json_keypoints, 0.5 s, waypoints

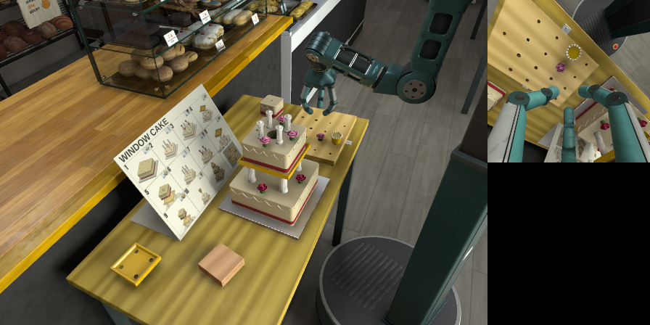R 365 52 149, -3 2 -100, -53 85 3, 36, tips 0 -27 152, 23 13 152, -23 13 152. Base. Camera -256 841 782, 61 -46 -65, -65 -76 -7
{"arm": {"points": [368.8, 49.9, 269.4, 380.3, 27.9, 148.7, 350.5, 75.8, 150.3], "thumb": [0.0, -26.6, 152.1], "index": [23.2, 13.4, 152.3], "middle": [-22.6, 13.1, 152.3]}, "base": [0.0, 0.0, 0.000]}

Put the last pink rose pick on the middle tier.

{"arm": {"points": [371.9, 21.8, 175.1, 376.9, -5.3, 54.9, 366.2, 50.1, 55.2], "thumb": [0.0, -26.7, 152.2], "index": [23.1, 13.8, 152.2], "middle": [-23.3, 12.8, 151.7]}, "base": [-0.2, 0.0, 0.000]}
